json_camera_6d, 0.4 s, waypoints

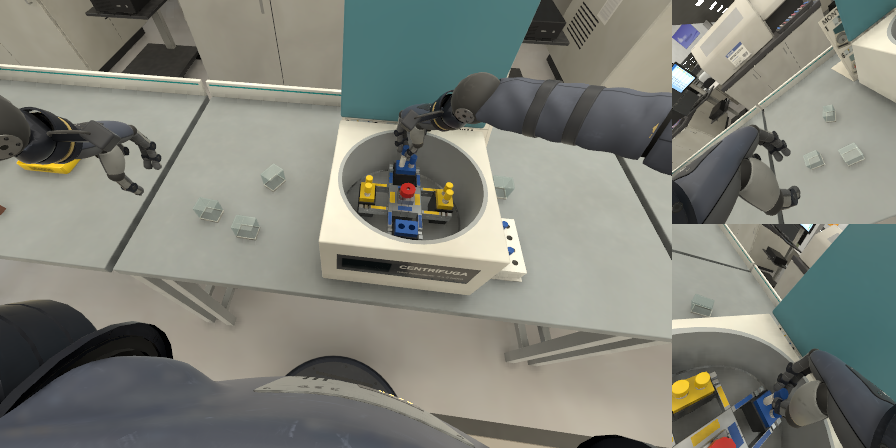R 160 -172 656, -2 51 86, -38 -80 47, 8, tips 15 34 124, 24 56 125, 6 59 125, -10 43 56, -22 42 50. L -342 -87 509, 0 52 85, -6 85 -52, 44, tips 15 -17 124, 24 -76 126, 7 -76 125, -10 -40 66, -21 -39 59. Base. Camera 666, 0 -53 -85
{"right": {"position": [0.160, -0.172, 0.656], "rotation": [-0.923, 0.321, -0.211, -0.384, -0.796, 0.469], "gripper": 0.008, "thumb": [0.015, 0.034, 0.124], "index": [0.024, 0.056, 0.125], "middle": [0.006, 0.059, 0.125], "ring": [-0.010, 0.043, 0.056], "little": [-0.022, 0.042, 0.050]}, "left": {"position": [-0.342, -0.087, 0.509], "rotation": [0.998, 0.052, -0.029, -0.060, 0.851, -0.522], "gripper": 0.044, "thumb": [0.015, -0.017, 0.124], "index": [0.024, -0.076, 0.126], "middle": [0.007, -0.076, 0.125], "ring": [-0.010, -0.040, 0.066], "little": [-0.021, -0.039, 0.059]}, "base": [0.000, 0.000, 0.000]}

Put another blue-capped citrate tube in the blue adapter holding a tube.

{"right": {"position": [0.160, -0.167, 0.665], "rotation": [-0.923, 0.321, -0.210, -0.383, -0.796, 0.469], "gripper": 0.000, "thumb": [0.016, 0.044, 0.121], "index": [0.023, 0.052, 0.124], "middle": [0.006, 0.054, 0.123], "ring": [-0.010, 0.043, 0.056], "little": [-0.022, 0.041, 0.051]}, "left": {"position": [-0.342, -0.087, 0.509], "rotation": [0.998, 0.056, -0.035, -0.066, 0.850, -0.523], "gripper": 0.043, "thumb": [0.015, -0.017, 0.124], "index": [0.024, -0.076, 0.126], "middle": [0.007, -0.075, 0.125], "ring": [-0.010, -0.040, 0.066], "little": [-0.021, -0.039, 0.059]}, "base": [0.000, 0.000, -0.001]}
